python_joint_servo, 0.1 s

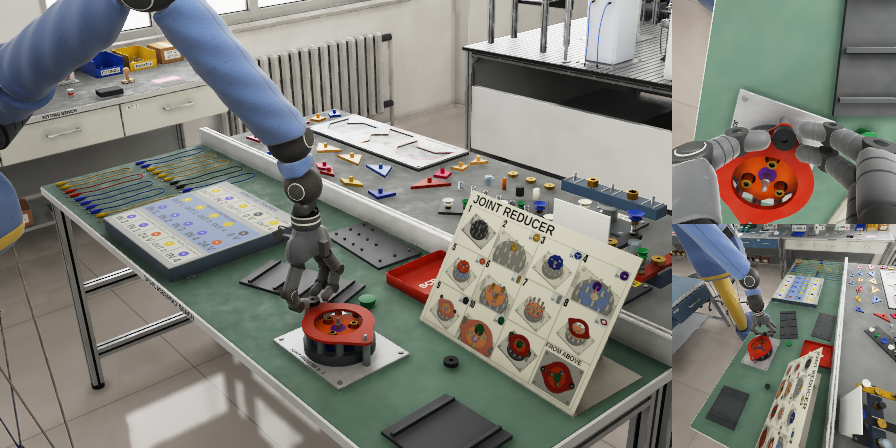R joints 24 126 -80 113 -33 12 107, 176 -866 73, -1 -1 -100, 95 -32 -1, 30, tips 0 -27 158, 15 25 160, -15 25 160. Torso joints 693. Base. Camera -1157 -1422 905, 85 32 -41, 32 -94 -6
arm.servo_j([0.415, 2.198, -1.404, 1.979, -0.572, 0.218, 1.861])
arm.gripper.move(0.030)
arm.move_thumb(0.000, -0.027, 0.158)
arm.move_index(0.015, 0.025, 0.160)
arm.move_middle(-0.015, 0.025, 0.160)
torso.move(0.693)
base.move(0.000, 0.000, 0.000)

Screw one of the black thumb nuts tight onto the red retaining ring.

arm.servo_j([0.350, 2.206, -1.390, 1.983, -0.514, 0.225, 1.462])
